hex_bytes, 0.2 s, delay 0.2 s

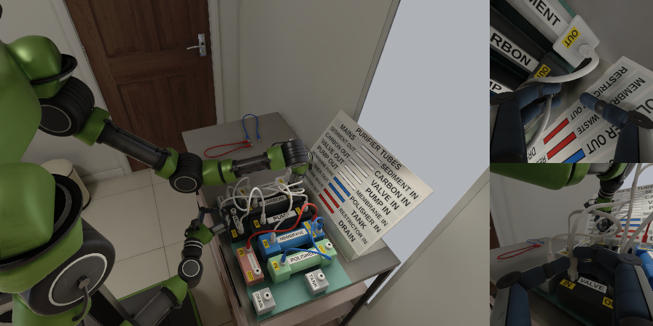R -71 787 579, 63 -12 77, 77 -8 -64, 4, tips 0 -10 125, 12 11 130, -12 12 131. L 215 789 712, 9 99 9, 54 -12 83, 25, tips 0 20 130, 12 -23 134, -12 -21 134. Base. Camera 1757, 1 70 72, 100 -1 0

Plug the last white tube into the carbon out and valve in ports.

8038017FB800800800FFF8008008008008008008008008008007B47AB800800800BB48008008008008237EC8008197EE800800800
